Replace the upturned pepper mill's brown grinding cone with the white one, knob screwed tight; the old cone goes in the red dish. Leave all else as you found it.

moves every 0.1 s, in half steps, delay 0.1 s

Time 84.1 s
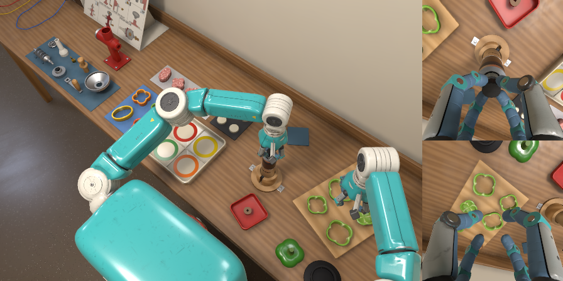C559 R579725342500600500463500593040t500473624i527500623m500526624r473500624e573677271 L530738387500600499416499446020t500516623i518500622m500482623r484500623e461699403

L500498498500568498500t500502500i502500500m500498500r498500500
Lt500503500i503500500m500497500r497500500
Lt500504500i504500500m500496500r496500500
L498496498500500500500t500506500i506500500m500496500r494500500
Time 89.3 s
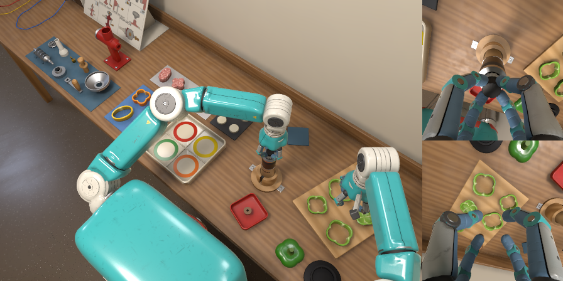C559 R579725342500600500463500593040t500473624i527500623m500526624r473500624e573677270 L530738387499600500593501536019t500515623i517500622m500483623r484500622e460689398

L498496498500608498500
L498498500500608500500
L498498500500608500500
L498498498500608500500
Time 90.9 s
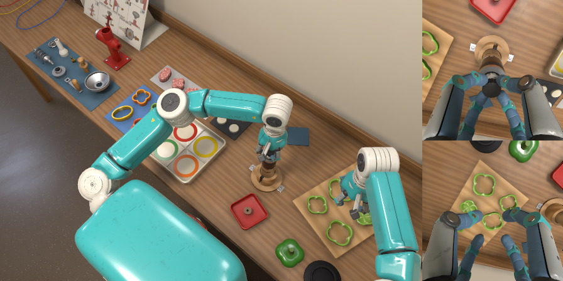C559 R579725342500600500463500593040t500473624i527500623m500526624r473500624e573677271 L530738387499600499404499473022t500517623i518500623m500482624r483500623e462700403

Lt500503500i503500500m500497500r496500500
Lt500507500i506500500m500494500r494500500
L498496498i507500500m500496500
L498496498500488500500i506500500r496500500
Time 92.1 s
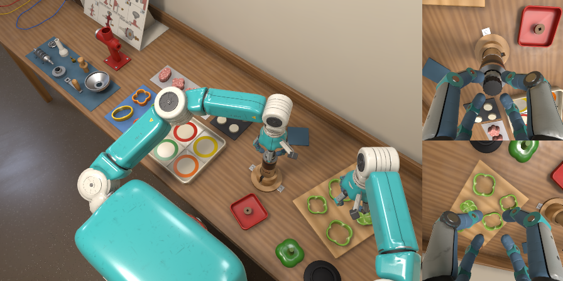C559 R579725342500600500463500593040t500473624i527500623m500526624r473500624e573677271 L530738387499600500489500401035t500524623i524500623m500476623r476500623e461697402

L500498498500392500500
L498498498500392500500
L498496498500394500500
L500496498500392500500
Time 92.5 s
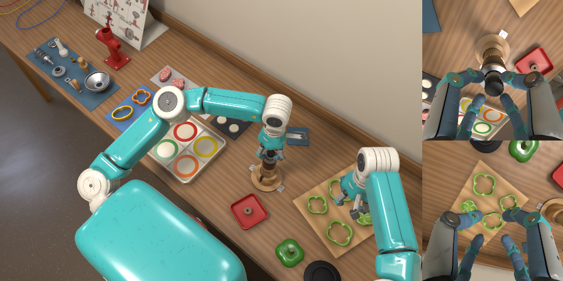C559 R579725342500600500463500593040t500473624i527500623m500526624r473500624e573677271 L530738387500600499565500424035t500524623i524500623m500476623r476500623e460695401

L500496498500392502500e495480488
L498496498500392500500
L498496498502392500500
L498498498500392502500
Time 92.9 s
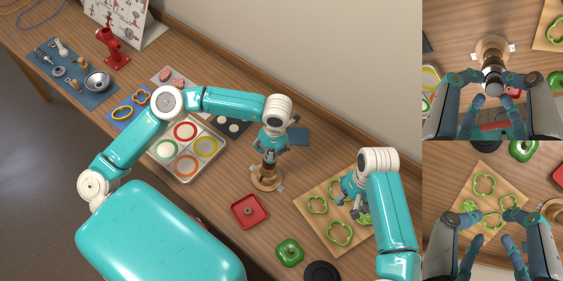C559 R579725342500600500463500593040t500473624i527500623m500526624r473500624e573677270 L530738387500600500600500496035t500524623i524500623m500476623r476500623e460691400

L500498498500392500500
L500498498500394500500
L498496498500392500500
L498496498500392500500
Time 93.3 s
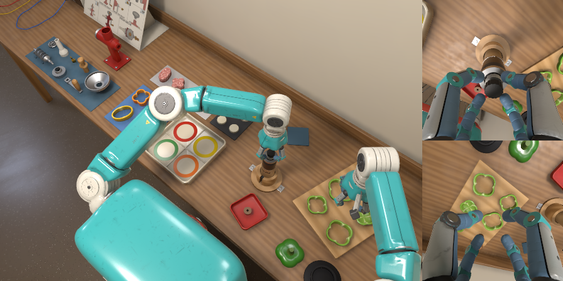C559 R579725342500600500463500593040t500473624i527500623m500526624r473500624e573677271 L530738387500600499572501569035t500524623i524500623m500476623r476500623e459688398

L500496498500392500500
L500498498500392502500
L500498498500392502500e498482480
L498496498500392500500
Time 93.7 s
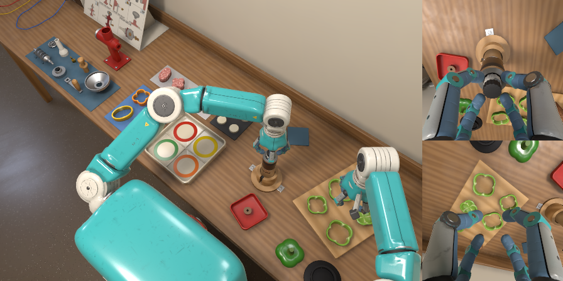C559 R579725342500600500463500593040t500473624i527500623m500526624r473500624e573677271 L530738387500600499498501600035t500524623i524500623m500476623r476500623e459685395

L498496498500392500500
L498498500500392500500t500495500i495500500m500504500r505500500
L500498500500394500500
L498496498500406502500t500495500i495500500m500504500r505500500
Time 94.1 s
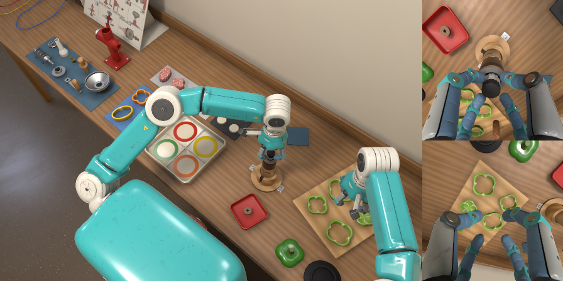C559 R579725342500600500463500593040t500473624i527500623m500526624r473500624e573677271 L530738387500600499426500567031t500522623i522500623m500477623r478500623e458681391

L498496498500446500500t500495500i495500500m500504500r505500500
L500496498502484500500t500495500i495500500m500505500r505500500
Lt500495500i495500500m500505500r505500500
Lt500498499i498500499m500501499r502500499
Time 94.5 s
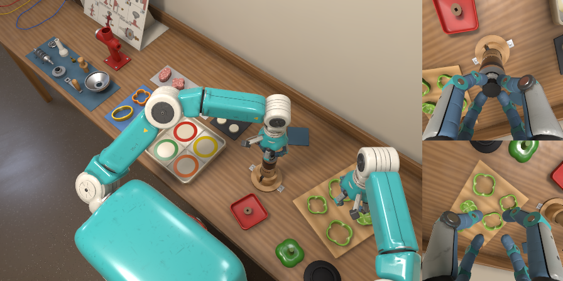C559 R579725342500600500463500593040t500473624i527500623m500526624r473500624e573677271 L530738387500600500408500538023t500516624i518500624m500481624r482500624e458679389

L498498498500514500500t500493496i489500494m500510495r510500495
L498498500500552500500t500486492i479500488m500520489r520500488
L498498500500586500500t500481488i471500481m500529482r528500481
L500496498498600500500
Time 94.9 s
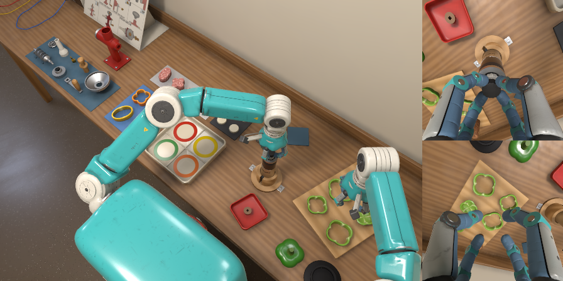C559 R579725342500600500463500593040t500473624i527500623m500526624r473500624e573677271 L530738387500600500421500561020t500514622i517500623m500481623r484500622e459680390

L498496498498602500500t500483490i473500483m500528483r526500484
L498496498500602498500t500488494i480500489m500521489r519500490
L498496498500602498500
L498496498500602500500
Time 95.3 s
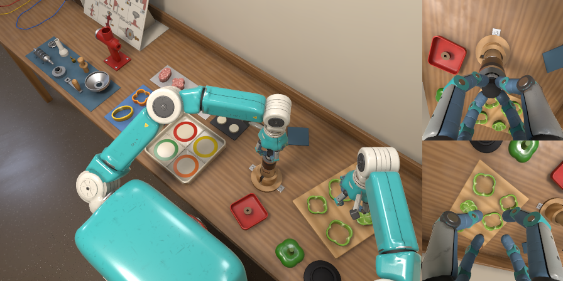C559 R579725342500600500463500593040t500473624i527500623m500526624r473500624e573677270 L530738387500600500486500599019t500514622i516500623m500482623r484500622e459683394

L498496500500604500500
L498496498500604500500
L498496498500602500500e500510506
L500496498500602498500
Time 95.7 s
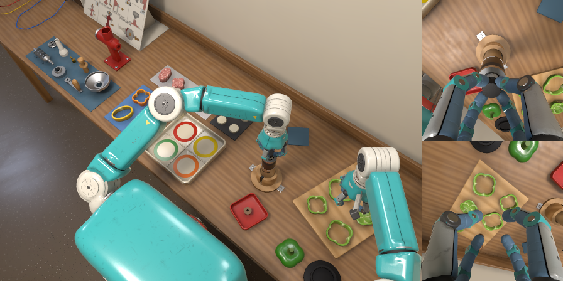C559 R579725342500600500463500593040t500473624i527500623m500526624r473500624e573677270 L530738387499600499560501580020t500514622i516500623m500482623r484500622e459687397

L500496498500602498500
L498496500500602500500
L498496500500602500500
L498496498500604500500
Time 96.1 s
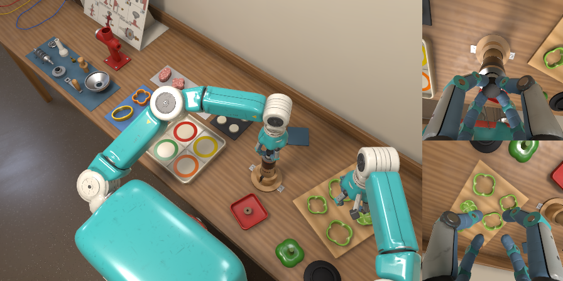C559 R579725342500600500463500593040t500473624i527500623m500526624r473500624e573677270 L530738387500600499599501515020t500514622i516500623m500482623r484500622e460690399

L498496498500604498500
L498496498500602498500
L498496500502596500500
L498496498502576500500i480499488m500521488r519499489
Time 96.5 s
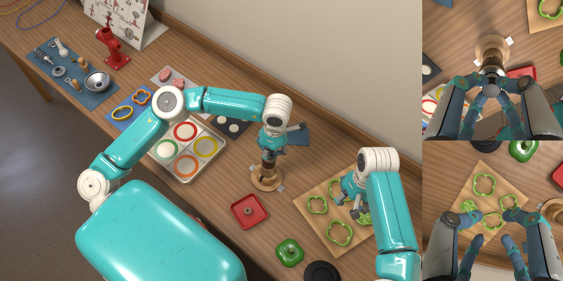C559 R579725342500600500463500593040t500473624i527500623m500526624r473500624e573677270 L530738387500600499581500442020t500514623i516500623m500482623r484500622e460693401

L498496498500558500500i480499488r519499489
L498496500500550500500t500486492i478499487m500523486r521499488
L498496498500548500500t500484491i475499485m500526484r524499486
L498496498500548500500t500482489i473499482m500528482r526499483
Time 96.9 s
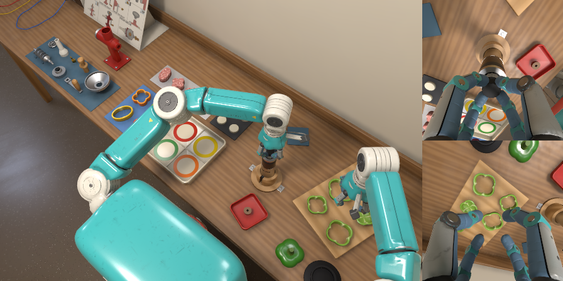C559 R579725342500600500463500593040t500473624i527500623m500526624r473500624e573677270 L530738387500600500548500412019t500514622i516500623m500482623r484500622e461695401

L498496500500550500500i472499482r526499483
L498496500500550500500i472498482m500529482r526498484
L498496498500548500500i472498482r526498484
L498496498500548500500i472498482r526498484
